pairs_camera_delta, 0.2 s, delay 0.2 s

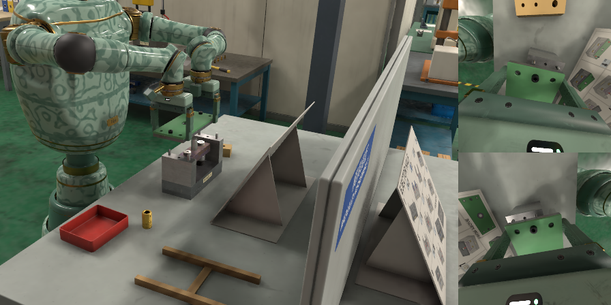R -166 -58 1313, -4 91 40, -92 -20 35, 100. L -95 -118 1461, -5 91 41, 91 21 -35, 100. Base. Camera 687, 5 -91 -41

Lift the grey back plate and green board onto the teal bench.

R: position x=-64 y=-14 z=+13 rotation rx=-0.1 ry=+0.2 rz=+0.3 grip=-20 | L: position x=-65 y=-15 z=+14 rotation rx=-0.2 ry=+0.1 rz=+0.4 grip=-20 | base forward=+0 left=+0 turn_left=+0.0
